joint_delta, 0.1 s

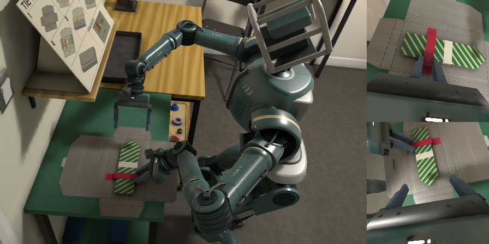R joints 91 19 -95 81 -65 55 -41, 495 69 86, -5 59 -80, 100 9 0, 105. L joints 98 61 -125 136 -156 69 100, 434 238 20, 69 5 -72, 7 -100 0, 23. Torso joints 302. Base. Camera 311 911 989, 0 -71 -71, -99 -10 10

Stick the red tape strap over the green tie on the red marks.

L500499500500501500499495 B500500500
